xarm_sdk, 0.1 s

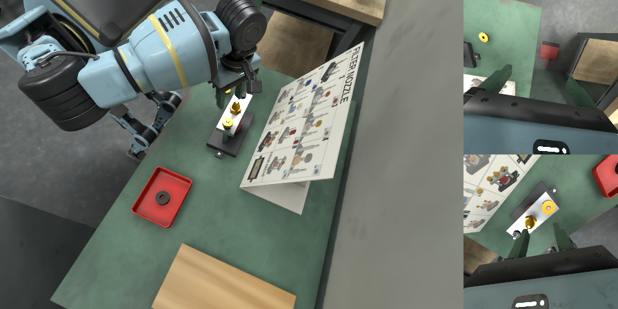R 549 -149 183, 0 1 -100, -45 -89 -1, 48. L 487 221 197, 0 0 -100, 0 100 0, 110. Base. Camera 674 -513 650, -10 43 -90, 90 43 10
right.set_servo_cartesian([549.2, -148.9, 183.4, -179.6, 0.3, -26.7])
right.set_gripper_position(369)
left.set_servo_cartesian([487.0, 220.7, 196.9, 180.0, 0.0, -179.9])
left.set_gripper_position(850)
base.move(0.0, 0.0, 0.0)

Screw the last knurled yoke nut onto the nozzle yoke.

right.set_servo_cartesian([529.6, -104.6, 184.4, -179.6, 0.3, -2.7])
left.set_servo_cartesian([487.2, 220.8, 196.8, 180.0, 0.0, -179.9])
base.move(-0.1, 0.0, 0.0)
